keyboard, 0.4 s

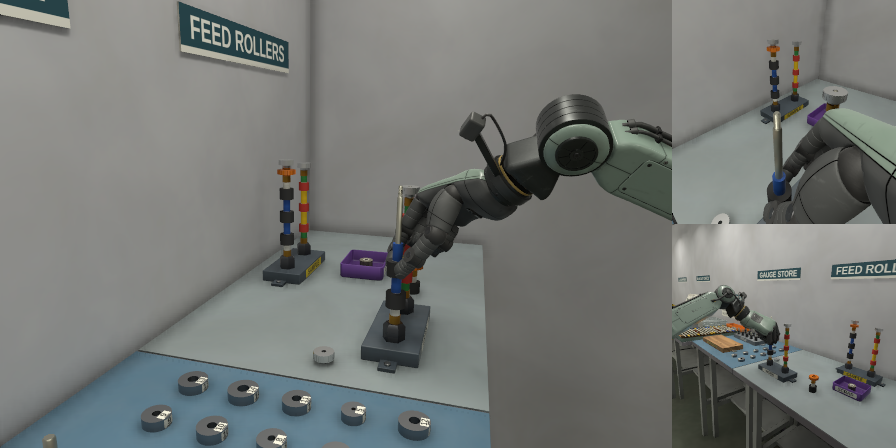R 92 201 623, -56 82 -10, -18 0 98, 11, tips 21 36 149, 21 77 150, 8 54 76, -13 52 67. Base. Camera 338, 0 23 97, 100 -2 0

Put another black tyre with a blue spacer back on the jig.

> r1 w1 x1 thumb -2 -11 2 index -1 12 3
